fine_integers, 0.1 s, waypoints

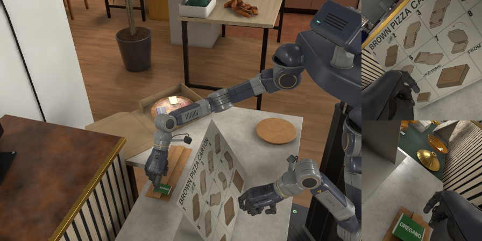R 636 -147 56, 1 0 -100, 64 77 0, 37, tips 16 11 114, 15 83 114, 6 44 74, -10 40 66, -22 39 60. L 402 173 147, 10 0 -99, -88 47 -9, 38, tips 15 -10 113, 15 -83 114, 6 -44 74, -10 -40 66, -21 -39 59. Base. Camera 824 815 1121, -22 -75 -62, -95 32 -5
63604,-14660,5630,10580,29514,6,3707,1551,1123,11366,1545,8287,11436,641,4374,7432,-982,4035,6592,-2159,3936,5977,40177,17251,14651,-15689,26166,-768,3785,1529,-1049,11288,1488,-8296,11434,621,-4372,7401,-988,-4037,6598,-2145,-3911,5932,0,0,0

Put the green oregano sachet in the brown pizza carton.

63619,-14756,2980,10581,29512,-6,3719,1547,1197,11326,1577,8318,11490,642,4374,7442,-989,4002,6564,-2140,3937,5990,40206,17201,14697,-15654,26236,-831,3711,1498,-1117,11204,1492,-8291,11439,601,-4372,7315,-981,-4010,6558,-2121,-3911,5939,74,-5,-4
